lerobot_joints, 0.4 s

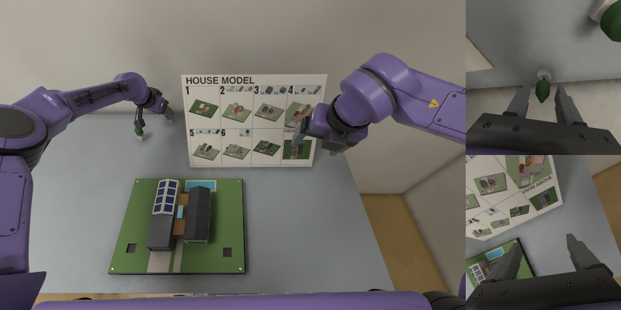R joints 112 66 86 132 60 106 48, 424 -200 1043, 29 4 -96, -25 -96 -11, 80. L joints 101 25 43 54 -38 -43 0, 732 241 859, 43 -19 -88, 41 91 0, 44. Torso joints 729. Base. Head -1 55. Camera 123 -2 1434, 57 -1 -82, -3 -100 0
{"right_j1.pos": 112.5, "right_j2.pos": 66.3, "right_j3.pos": 85.8, "right_j4.pos": 131.7, "right_j5.pos": 60.2, "right_j6.pos": 105.6, "right_j7.pos": 47.6, "right_grip.pos": 86, "left_j1.pos": 100.7, "left_j2.pos": 24.6, "left_j3.pos": 43.5, "left_j4.pos": 54.1, "left_j5.pos": -37.9, "left_j6.pos": -42.5, "left_j7.pos": 0.3, "left_grip.pos": 47, "t1.pos": 729.1, "forward.pos": 0.0, "left.pos": 0.0, "turn_left.pos": 0.0, "pan.pos": -1.4, "tilt.pos": 54.9}

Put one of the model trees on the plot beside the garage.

{"right_j1.pos": 112.5, "right_j2.pos": 66.3, "right_j3.pos": 85.8, "right_j4.pos": 131.7, "right_j5.pos": 60.2, "right_j6.pos": 105.6, "right_j7.pos": 47.6, "right_grip.pos": 86, "left_j1.pos": 96.5, "left_j2.pos": 22.1, "left_j3.pos": 44.8, "left_j4.pos": 48.4, "left_j5.pos": -36.6, "left_j6.pos": -42.6, "left_j7.pos": -2.0, "left_grip.pos": 47, "t1.pos": 729.1, "forward.pos": 0.0, "left.pos": 0.0, "turn_left.pos": 0.0, "pan.pos": -1.5, "tilt.pos": 54.9}
